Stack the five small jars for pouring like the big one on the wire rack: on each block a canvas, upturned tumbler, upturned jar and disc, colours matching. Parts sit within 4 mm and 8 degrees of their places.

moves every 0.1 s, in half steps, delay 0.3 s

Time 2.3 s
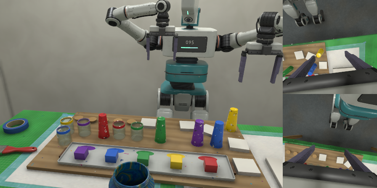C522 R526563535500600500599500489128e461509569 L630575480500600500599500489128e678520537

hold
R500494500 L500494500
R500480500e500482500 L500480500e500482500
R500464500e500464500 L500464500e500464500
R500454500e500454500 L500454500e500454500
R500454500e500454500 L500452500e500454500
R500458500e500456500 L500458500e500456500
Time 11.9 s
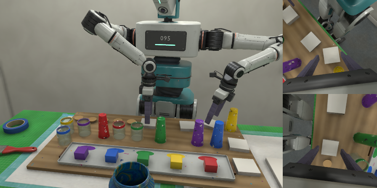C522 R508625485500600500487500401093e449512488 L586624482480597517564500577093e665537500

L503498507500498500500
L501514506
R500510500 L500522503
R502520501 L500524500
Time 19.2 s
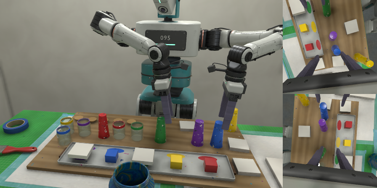C522 R532600439519598496479500402056e459512485 L584603434493600500522501597093e647524474

R582512517499502494500e560504496 L535576510499502494500
R547518510 L515554503
R522516504 L504530501500500497500
R504512501500500497500 L500512500
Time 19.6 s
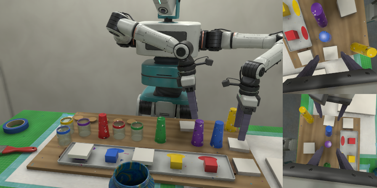C522 R557599444524597494477500403056e475513483 L601619439498600500524500597093e658531485

L500502500
hold
hold
R500514500 L500510500
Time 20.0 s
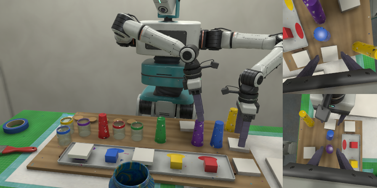C522 R561602445525597494476500403056e481514482 L602625439500600500525500597093e657532484

R500528500 L500522500
R502540501 L501530498
R502542501 L500530497
R500536500 L500526500
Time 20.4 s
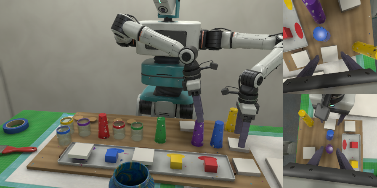C522 R561604445525597494477500403056e481515482 L602627439500600500525500597093e657532484

R500526500500500500478 L500518500500500500478
R500514500 L500510500
hold
hold
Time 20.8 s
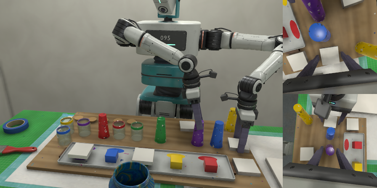C522 R561612445525597494477500403056e482520481 L603633439500600500525500597093e656534482

hold
hold
R500496500500500500494 L500498500500500500494
R498486499 L500490500
R496468499 L500476500
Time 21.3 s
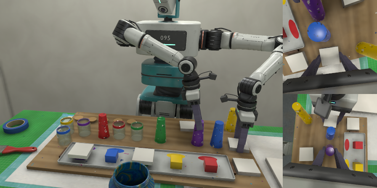C522 R561613445525597494477500403038e482521481 L602633439500600500525500597075e655534482

R487436498500502500500 L500450500
R473406493500504500500 L500426500
R445398487500506500500 L500404500
R417408485502506501500 L494394498
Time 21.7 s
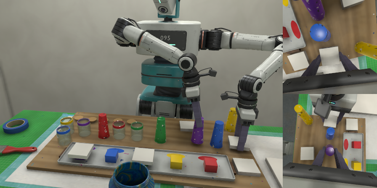C522 R561608445525597494476500403038e481519481 L602630439500600500525500597075e656534483

R395428478502506501500 L474398488
R380450475500506500500 L449412478501496498500e469464461
R372470472500508500500 L426444466e446456439
R368486474502508501500e415496532 L408474460500496500500
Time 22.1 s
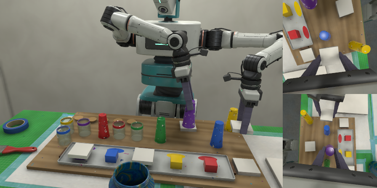C522 R547588442525597493472500404038e469508485 L601609439500600500525500597075e659530487

R370496472502508501500e422502533 L401498456500496500500
R368500471502508501500e425508532 L400512454499496502500
R367510473502508501500 L400524454499496502500
R370516472499508502500 L400530454499496502500
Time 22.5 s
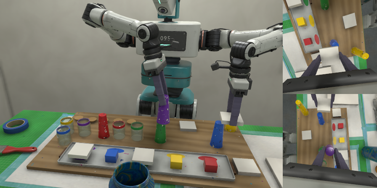C522 R519582436525596491467500406037e449505491 L584598431501600500522499598075e648522475

R370520472499510502500 L401534456499494502500
R370522472500510500500 L403536457
R370524472500508500500 L404538458497496500500
R371528473500506503500e471526516 L407540458497496500500
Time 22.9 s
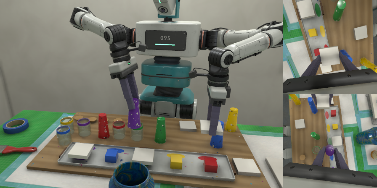C522 R490584430524596490461500408037e433508498 L562603421501600501519499598075e628521460

R376528474500506503500e480524510 L415542461497496500500
R383528474499506502500e485524507 L427544464
R405534481499506502500e490528500 L450546474499498502500
R432538485 L472544484
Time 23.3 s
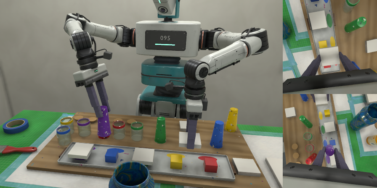C522 R461590424524597489456501410037e424515503 L542611413501600501515499599075e605526452

R463532490499502502500 L490534493
R486520495 L500520497497500500500
R497508498500502500500
R500502500 L503502500
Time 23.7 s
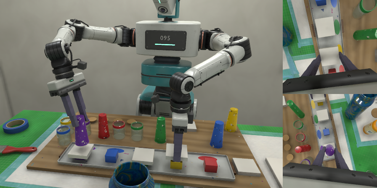C522 R443597421523597488453500412037e422521503 L532620408500600501514499599075e590534451

hold
hold
R502504501 L500506500
R502512501 L501514498
R502518501 L501520498500498500500
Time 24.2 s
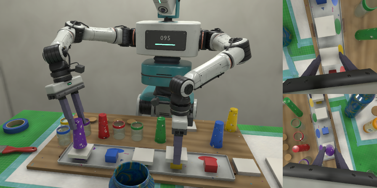C522 R442599420523597488452500412037e422523503 L532622408500600500514500599075e590535451

R500518500 L501522498
R501514498 L500518500
R501510498500500500515 L500512500500500500515
R502506501 L500506500
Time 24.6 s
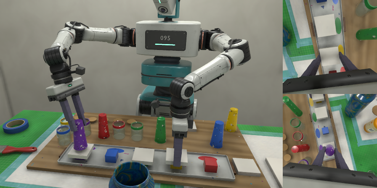C522 R442601420523597488452500412037e422524503 L532625408500600500513500599075e590537451

hold
hold
hold
R500500500
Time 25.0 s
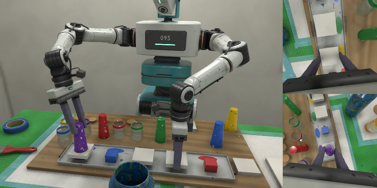C522 R442603420523597488452500412037e422525502 L532627408500600500513500599079e589538451

R500496500 L500498500
R501482498 L500492500
R504462501 L504480501
R521428508 L520464500
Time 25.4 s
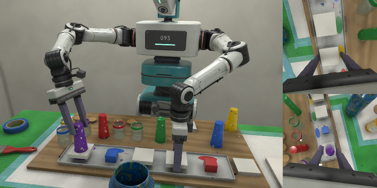C522 R442604420523597488452500412052e422525502 L532628408500600500513500599090e589538451

R543404516500500500503 L541454498
R573414528 L570462496
R601442538e505448516 L590476496500500500503
R616474544 L600492496
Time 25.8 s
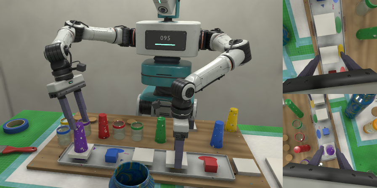C522 R444595421523597488452500412052e421521504 L534624408500600500513500599090e592536451

R624496548 L603500498
R624514548 L602504495
R625522546 L602506495500498500500e571492524
R622530546 L601506497
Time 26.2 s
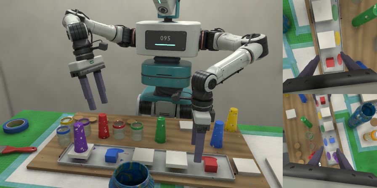C522 R464581428523597487452500412055e422510507 L552618407500600499513501599090e609531452

R622536546 L601506497
R619542544e557486462 L594508496
R614544543 L584512497501498498500
R596548538 L566520498
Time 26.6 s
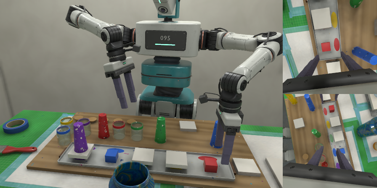C522 R491586439522597488452500412055e428506503 L574619406500600499512501599093e625530458

R575550530 L546526498
R543540516 L524522498
R517528507 L508514499
R503514502 L500506500
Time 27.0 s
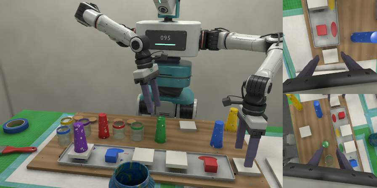C522 R516596448522597488452500412055e441504495 L592622405500600500511500599093e635532463

hold
hold
R501512498 L500510500
R501528498 L500522500
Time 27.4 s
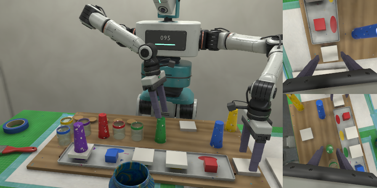C522 R522602450523597488452500412055e446506491 L596625405500600500511500599093e636533464

R501538498 L500530500
R500542500 L500530500
R500536500 L500526500
R498526499499500502478 L500520500500500500478
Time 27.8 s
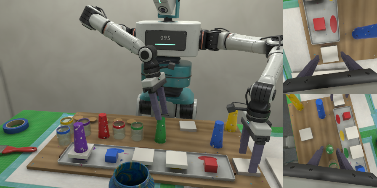C522 R522605450523597488452500412055e446508490 L595627405500600500511500599093e636534463

R500512500 L500510500
R500504500500500500500
R500500500 L500500500
hold
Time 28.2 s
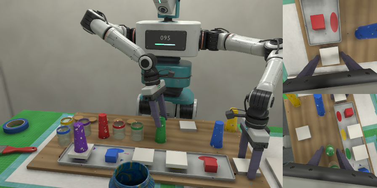C522 R522613450523597488452500412055e448511489 L595633405500600500511500599093e634537463

hold
R500498500 L500498500
R498484499500500500495 L500490500500500500495
R496468492 L496476499
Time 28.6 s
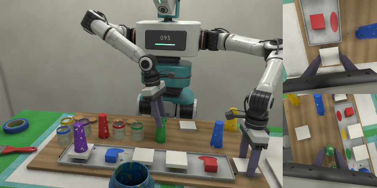C522 R522613450523597488452500412037e448512488 L595633405500600500511500599075e634537463

R485448467 L484452498
R469438438 L464434499
R456444414 L428442497502502501500
R449460399e501516496 L395460495502504501500e439478465
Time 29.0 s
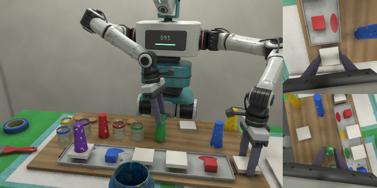C522 R521609449523597488452500412037e447510489 L595630405500600500511500599075e635536463

R447472395 L388474495
R450480402 L397484495498502499500
R459492416 L422506498
R468506435 L450524498
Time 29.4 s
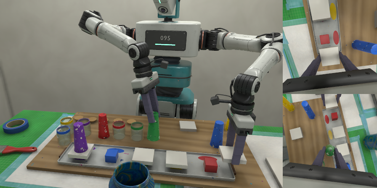C522 R511598429523597488452501412037e445512490 L577619404500600500513500599075e628531459

R482516460 L477526498
R493518483 L493518500
R498510496
hold
